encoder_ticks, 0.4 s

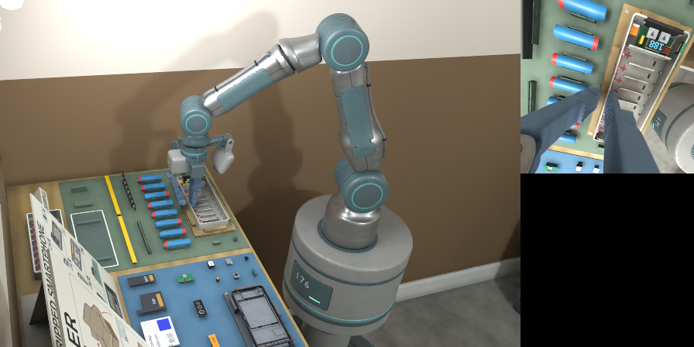R joints 36 14 116 0 51 -104, 392 -268 40, 0 0 -100, -93 37 0, 13. Torso joints 36. Base. Camera 1198 658 958, -63 -55 -55, -71 69 13
2463,2203,3362,2046,2628,860,13,36,0,0,2048

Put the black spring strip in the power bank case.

2465,2201,3333,2051,2671,941,13,36,0,0,2048
